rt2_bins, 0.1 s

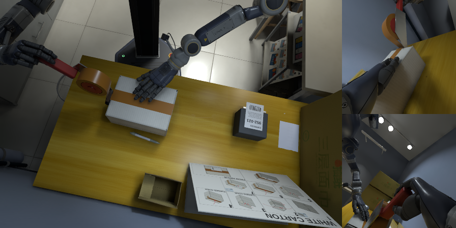R 433 -289 1027, 24 90 -36, 12 35 93, 18, tips 13 26 124, 25 59 124, 6 60 125, -11 43 56, -22 42 51. L 439 34 821, 18 -22 -96, -59 75 -29, 30, tips 55 -104 74, 27 -143 97, 4 -154 101, -18 -146 97, -40 -123 85. Base. Camera 810 32 1645, -29 8 -95, 5 100 7

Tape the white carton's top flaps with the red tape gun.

0 128 129 128 128 128 128 247 128 128 128 128 128 128 128 128 128 128 128 128 128 128 128 128 128 128 128 128 128 215 128 128 128 128 128 128 128 128 128 128 128 128 128 128 128 128 128 128
